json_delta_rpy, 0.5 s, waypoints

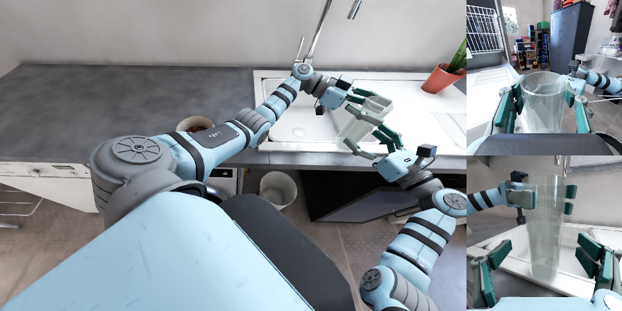R 580 20 1000, 40 92 -5, 92 -40 0, 110. L 593 32 1070, 21 -97 -10, -98 -21 0, 64. Camera 69 52 1375, 38 40 -83, 73 -68 0

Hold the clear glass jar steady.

{"right": {"position": {"x": 11.5, "y": 25.7, "z": -1.6}, "rotation": {"roll": -0.1, "pitch": -0.1, "yaw": -0.5}}, "left": {"position": {"x": -0.5, "y": 0.3, "z": 0.4}, "grip": 0.45}}
